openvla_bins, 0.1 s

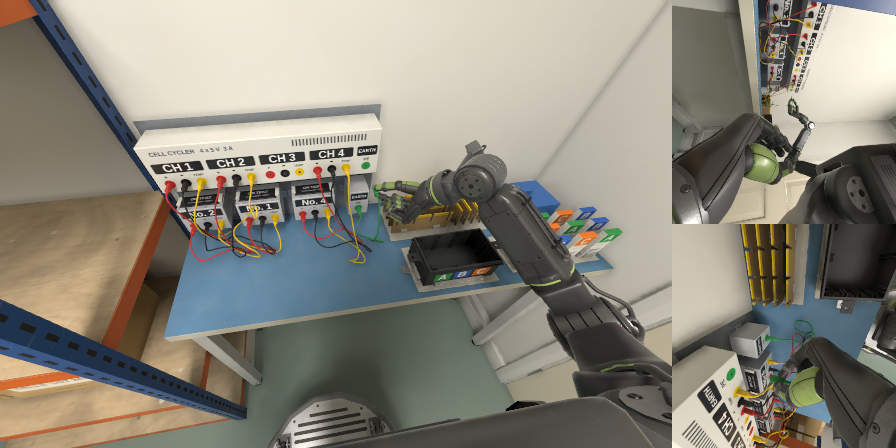R 103 -75 596, -84 -27 47, 21 62 75, 0, tips 16 37 124, 16 58 126, 6 46 62, -10 43 56, -22 42 51. L -217 417 383, 75 -48 -46, -7 64 -77, 10, tips 15 -34 125, 21 -59 126, 4 -59 126, -13 -60 122, -28 -62 109. Base. Head -9 49. Camera 611, 0 -66 -75

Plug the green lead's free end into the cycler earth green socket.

126 119 134 128 128 128 0 128 128 128 128 128 128 128 128 128 128 128 128 128 128 128 128 128 128 128 128 128 26 128 128 128 128 128 128 128 128 128 128 128 128 128 128 128 128 128 128 128 128
